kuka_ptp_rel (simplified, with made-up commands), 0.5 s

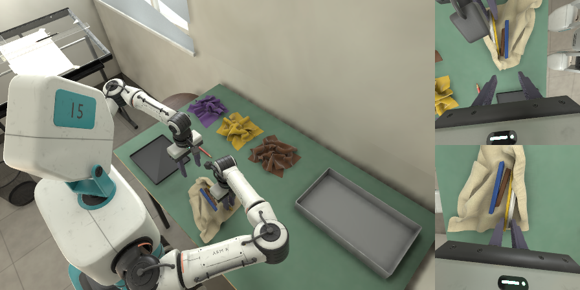R joints 95 33 -102 106 -89 80 -15, 425 -114 26, 0 0 -100, 100 -2 0, 19. L joints 104 27 -95 108 102 -87 -9, 397 71 117, 0 0 -100, -100 -1 0, 61. Torso joints 273. Base. Camera 82 -532 1025, 40 52 -76, 74 -67 -7

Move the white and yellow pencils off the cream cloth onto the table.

R: PTP_REL {A1 1.98, A2 0.23, A3 1.73, A4 -1.54, A5 2.59, A6 2.37, A7 -1.99}
R: GRIP(14.3)
